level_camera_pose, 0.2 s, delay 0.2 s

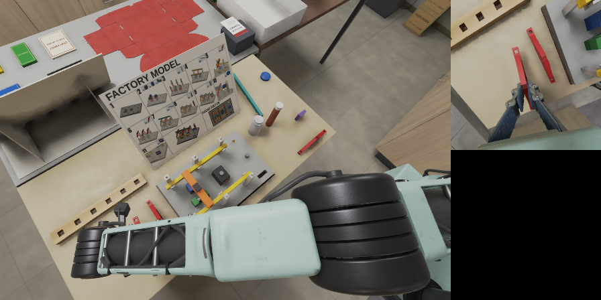R -157 669 -17, 0 100 -1, 89 0 46, 11. Base. Camera 741, 10 92 39, 99 -10 0
R461667246500600499589500546011 B500500500

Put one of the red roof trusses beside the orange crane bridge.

R466645251500600499587500548000
